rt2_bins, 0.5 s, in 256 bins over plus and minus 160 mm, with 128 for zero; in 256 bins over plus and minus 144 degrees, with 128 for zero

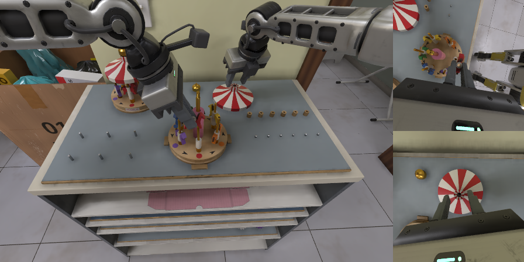R 640 -141 84, 33 9 -94, 27 -96 0, 42. L 401 3 154, 1 -42 -91, -100 -2 0, 12. Base. Head -2 48. Camera 119 -2 431, 67 -2 -74, -3 -100 0

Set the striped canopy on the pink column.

0 128 128 128 128 128 128 158 133 121 125 128 128 128 255 128 128 128 128 128
